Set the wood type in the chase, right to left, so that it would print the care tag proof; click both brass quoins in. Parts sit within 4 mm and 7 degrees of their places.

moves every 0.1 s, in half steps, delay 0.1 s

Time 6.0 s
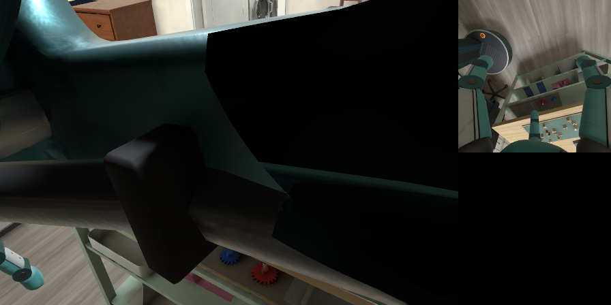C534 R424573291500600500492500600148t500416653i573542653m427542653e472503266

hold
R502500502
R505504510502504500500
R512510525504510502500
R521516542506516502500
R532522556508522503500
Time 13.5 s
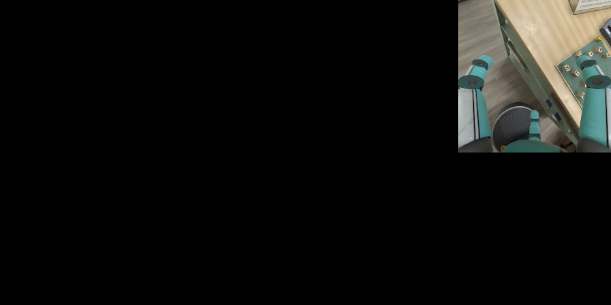C534 R412583386499581559600505495148t500416653i573542653m427542653e449567291

B570500500
B568500500
B565500501
B562500501
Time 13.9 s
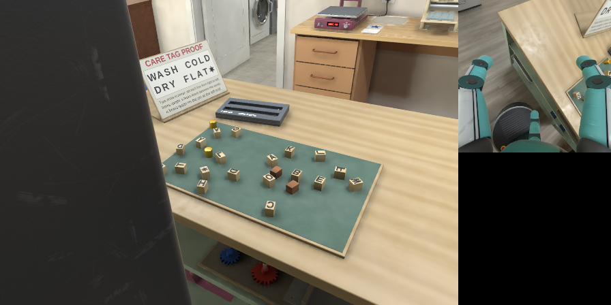C534 R391583407499581559600505495148t500416653i573542653m427542653e427567313

B559500501
B554500501
B550500501
B545500500
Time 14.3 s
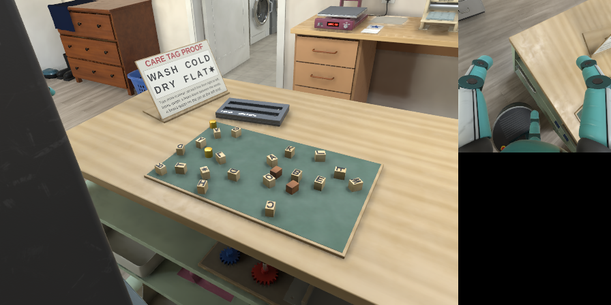C534 R373584425499581559600504495148t500416653i573542653m427542653e409567331

B539500500
B533500500
B528500501
B522500500
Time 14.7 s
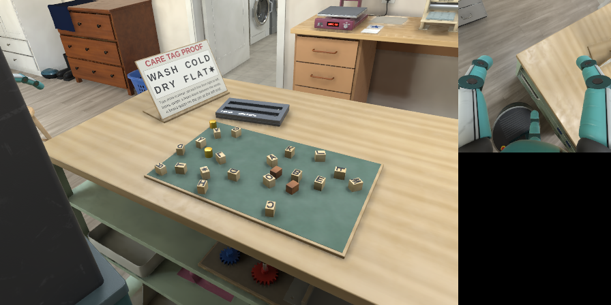C534 R361584436499581559600504495148t500416653i573542653m427542653e396567343

B515500500
B508500500
B503500499
B500500494
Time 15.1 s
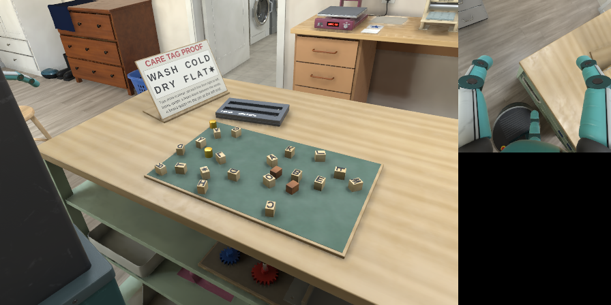C534 R357584440499581559600504496148t500416653i573542653m427542653e391567348

B500500487
B501500478
B503500471
R500502503 B503500463
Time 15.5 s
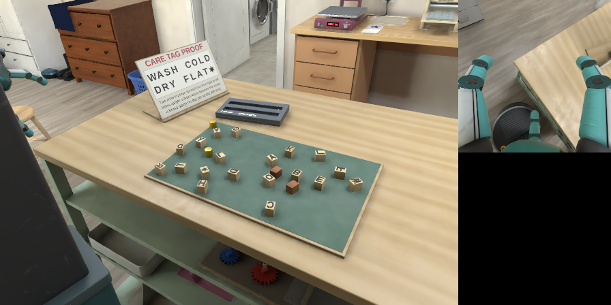C534 R363583442502581559599505491148t500416653i573542653m427542653e392567349

B504500457
R503500500500502500500 B504500450
B505500444
B505500439
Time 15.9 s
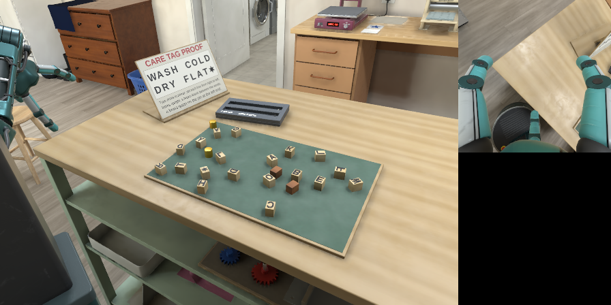C534 R379583449510581558597505477148t500416653i573542653m427542653e395567352

B505500434
B506500429
B506499425
B506499422
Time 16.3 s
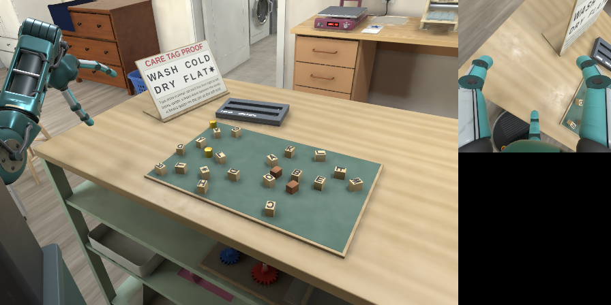C534 R405583454522581555590505457148t500416653i573542653m427542653e400567356

B506499420
B507499418
B507499416
R502500500 B507499416
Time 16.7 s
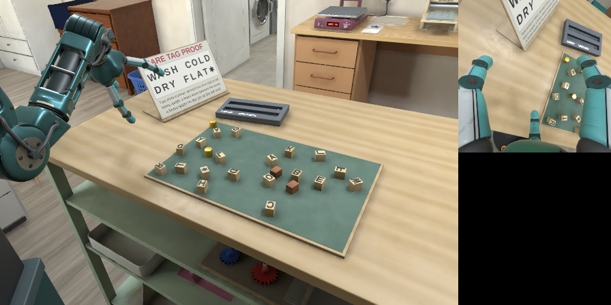C534 R436583453534581548577505437148t500416653i573542653m427542653e408567359

B507499417
B507499418
B507499419
B506499422
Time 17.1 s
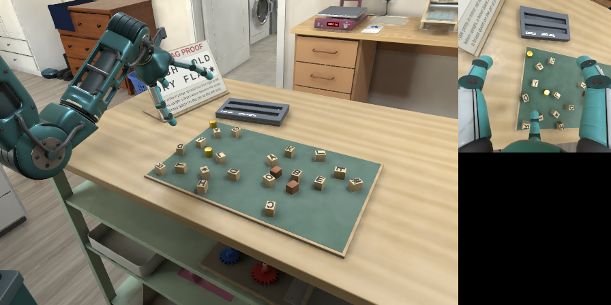C534 R468583445545581538559505419148t500416653i573542653m427542653e417567361

B506499426
B506499430
R498500500 B505499434
B504499439
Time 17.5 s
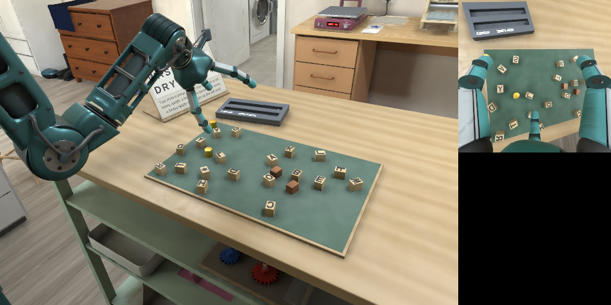C534 R493583431552581527540505408148t500416653i573542653m427542653e424567360

B504499444
B504500451
B504500457
R498500501 B503500464
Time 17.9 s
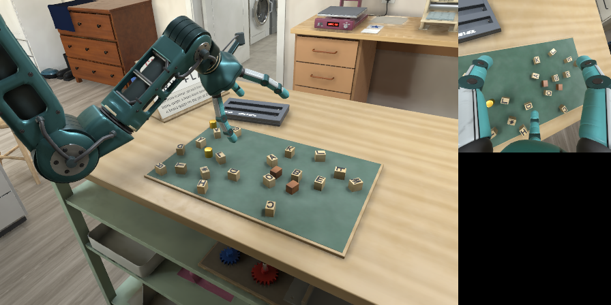C534 R508583418556581518524505403148t500416653i573542653m427542653e430567359

B502500471
R498498501 B501500479
B501500487
R498498501 B500500494
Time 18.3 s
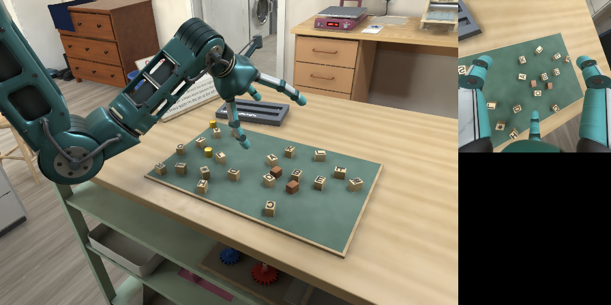C534 R515583410557581514517505402148t500416653i573542653m427542653e433567357

hold
hold
hold
R499502517499500513500t500505500i496498500m504498500
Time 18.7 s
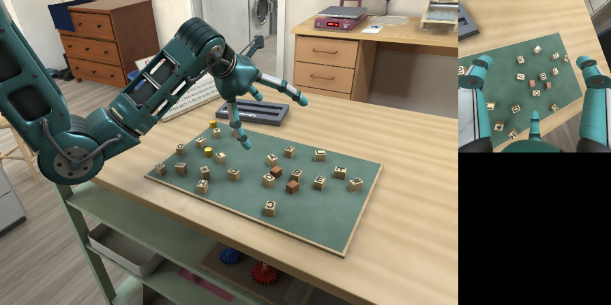C534 R516583410557581513516505401148t500416653i573542653m427542653e433567357

R499504539500502526500t500511500i491495500m509495500
R505508575506506534500t500511500i490494500m510494500
R512512607509512540500t500509500i491495500m509495500
R508514628512516540500t500506500i491495500m509495500
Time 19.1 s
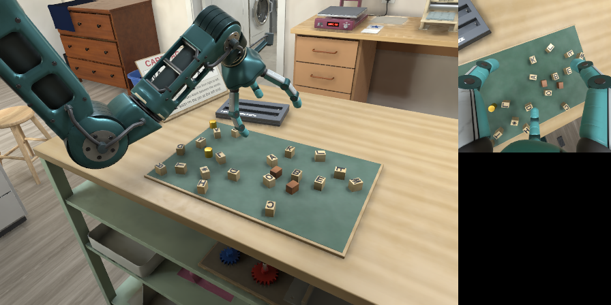C534 R516585422541590513511510401129t500427653i563536653m437536653e441564363

R502514637513518539500t500505500i491495500m509495500
R497514635513520535500t500505500i491495500m509495500
R496514634514522529500t500507500i497498500m503498500
R493516630517524522500t500508500i497498500m503498500
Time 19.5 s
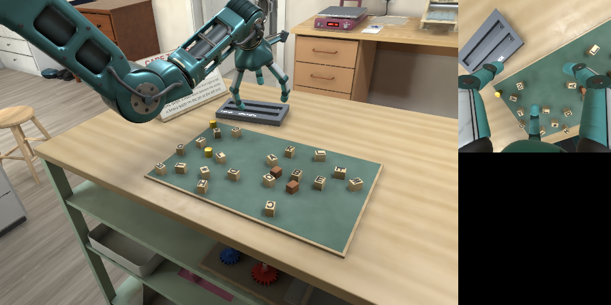C534 R515588451516597517493518402108t500435653i553530653m447530653e455554380

R492516629519524519500t500501500i494497500m506497500
R490516621520524513500t500510500i480488498m520488498
R488514610522524508500t500501500i500500499m500500499
R490510587522522500500t500501500i506503500m494503500
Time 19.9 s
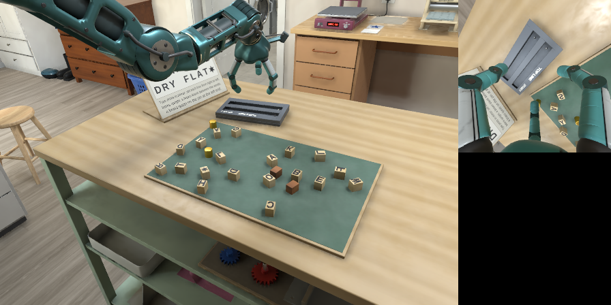C534 R513592478507596527473528408084t500443653i541524652m459524652e460542395

R494506565522518493500
R499506543520512487500
R503506524517510486500
R504504509511506491500
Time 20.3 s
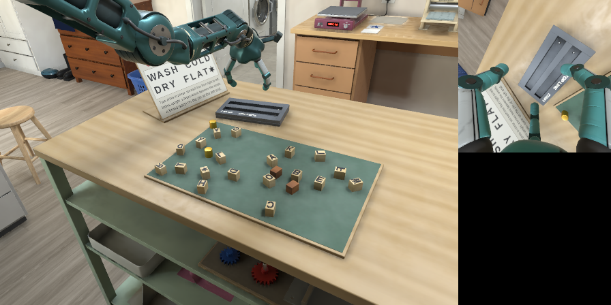C534 R513593491515591539464542417100t500442653i550529653m450529653e459537402

R502502503
hold
hold
hold
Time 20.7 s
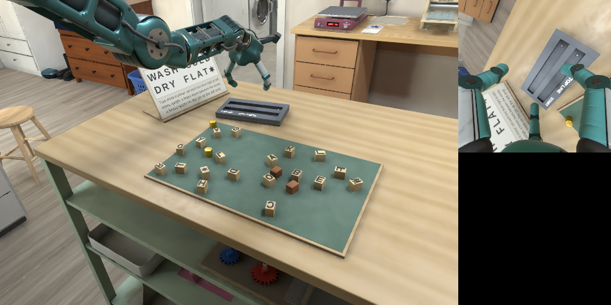C534 R513594492518589542464546419100t500442653i550529653m450529653e457539401

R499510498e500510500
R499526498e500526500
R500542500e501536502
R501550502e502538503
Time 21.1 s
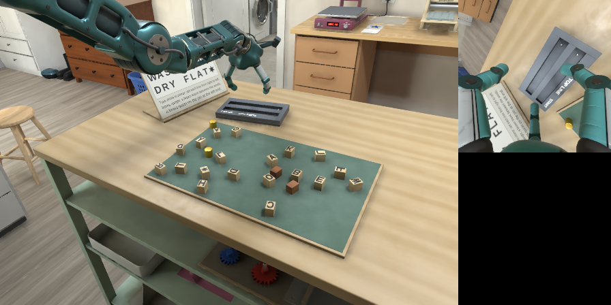C534 R513598492518589542464546419100t500442653i550529653m450529653e457541401

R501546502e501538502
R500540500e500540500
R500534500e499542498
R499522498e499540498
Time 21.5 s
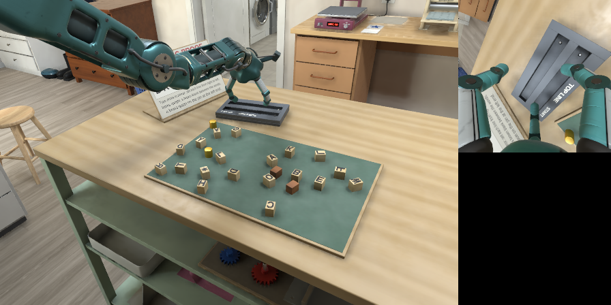C534 R513607492518589542464546419100t500442653i550529653m450529653e457550402

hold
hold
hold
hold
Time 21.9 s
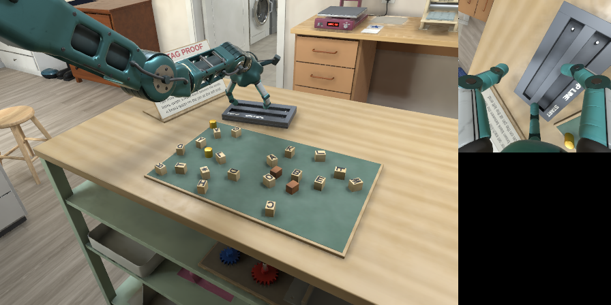C534 R513609492518589542464546419100t500442653i550529653m450529653e457555401

hold
hold
R513494487494500502500
R523488476491498504500
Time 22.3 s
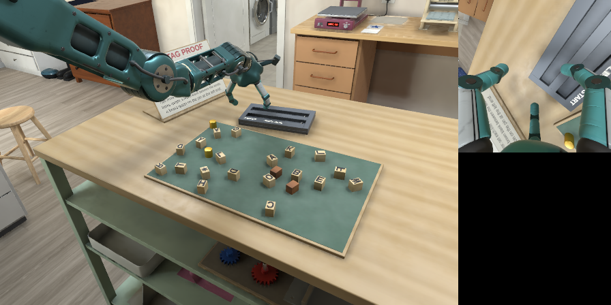C534 R513609492518589541464545418100t500442653i550529653m450529653e457555401

R520492475491498504500
R509504480
R502506489497500502500
R500506496
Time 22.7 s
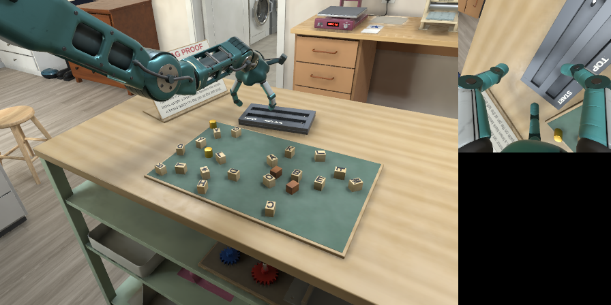C534 R516608487516592537464540416100t500442653i550529653m450529653e459554400

R500504500
hold
hold
hold
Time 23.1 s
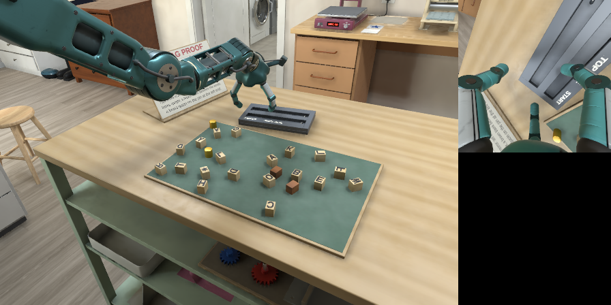C534 R516609487515592536464539416100t500442653i550529653m450529653e460554400

R512490497
R525482491501498497500
R544484476505498497500
R556492462505498497500
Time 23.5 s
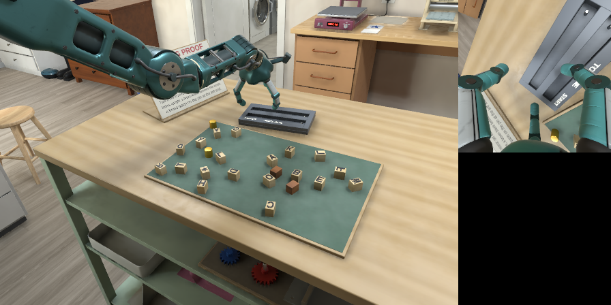C534 R520607485516592537465540415100t500442653i550529653m450529653e461553400

R551500458506500498500
R538506466506502498500
R519510478504504500500
R510508489503504498500
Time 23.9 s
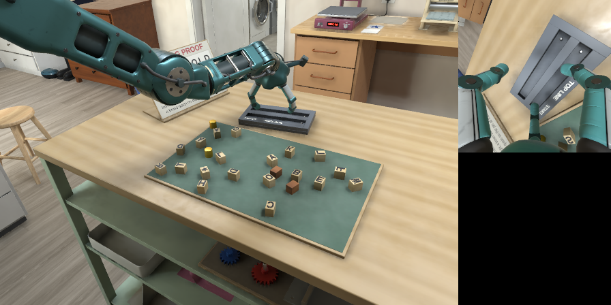C534 R530607477518590541465544418100t500442653i550529653m450529653e466554395

R502508496
R500506500
R500504500
hold
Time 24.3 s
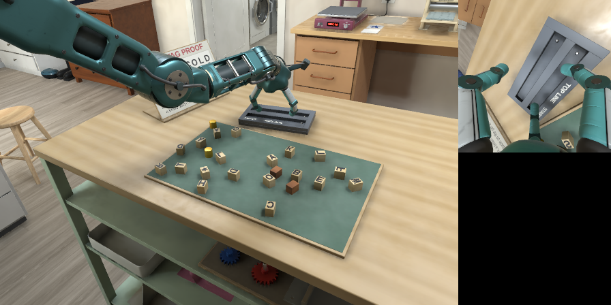C534 R531608476519589541464546419100t500442653i550529653m450529653e466554394

hold
hold
R500506500
R500512500
R501518502501500502500
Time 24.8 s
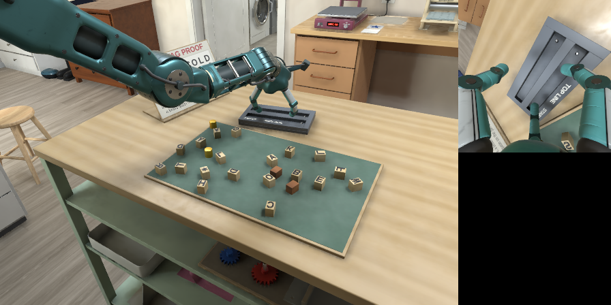C534 R531609476519589541464546419100t500442653i550529653m450529653e466554394

R501522502
R500522500
R499520498
R499516498
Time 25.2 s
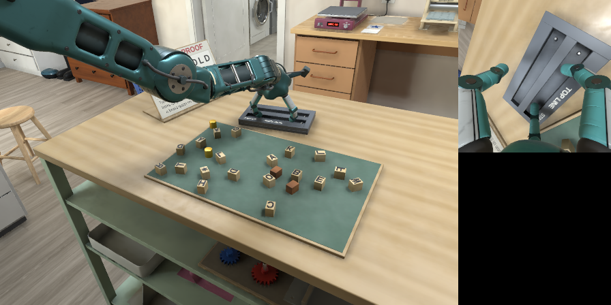C534 R531614477518589542464546419100t500442653i550529653m450529653e467552395

R500512500
R498512497498502501500
R496512493
R493512493496502500500
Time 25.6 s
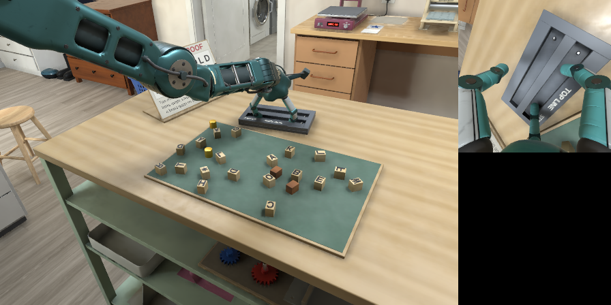C534 R531615476519589542463546419099t500442653i550529652m450529652e468551396

R491512489492502503500
R487512487493502504500i502501500
R484514482492504505500
R479516475490506506500i505503500
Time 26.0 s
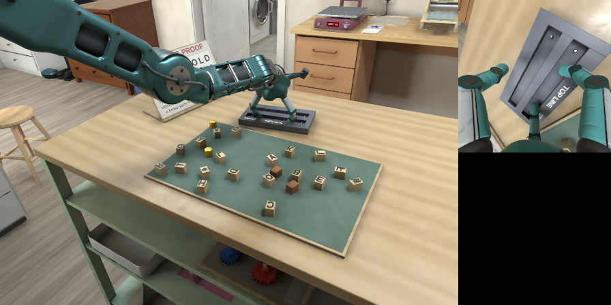C534 R530615475519590538462543418096t500442653i547527653m451528653e466553395

R476518470487508509500i507504500m497502500
R475520464486508511500i509505500
R474520460484510512500i511506499m494504499
R474522455483510511500i512507499m492505499
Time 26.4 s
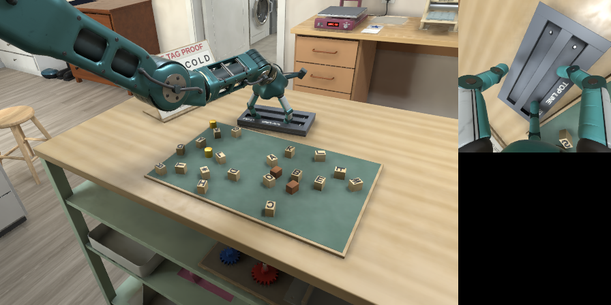C534 R528615473517593531457536417091t500442653i544525653m455526653e464556394

R474522455483510511500i513508499m490506499
R474522455483508511500i514508499m488507500
R473522458483508511500i516509499m487508500
R471522459483508511500i516509499m485509500
